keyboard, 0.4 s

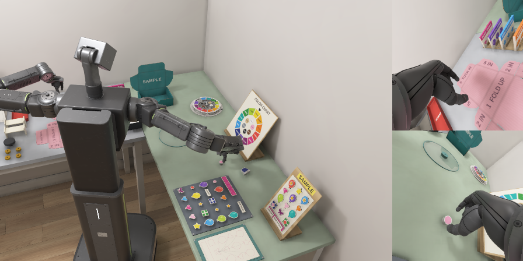R 190 1224 1277, -1 100 1, -27 -1 96, 23, tips 13 15 104, 12 64 105, 5 37 62, -8 34 55, -18 33 50. L -689 1067 1592, 0 100 0, -4 0 -100, 23, tips 12 -14 105, 12 -64 106, 5 -36 62, -9 -34 55, -18 -33 50. Base. Camera 1265, 3 64 77, 100 -5 0

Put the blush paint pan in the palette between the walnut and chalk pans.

R> a1 f3 x1 thumb 0 3 0 index 0 -1 0
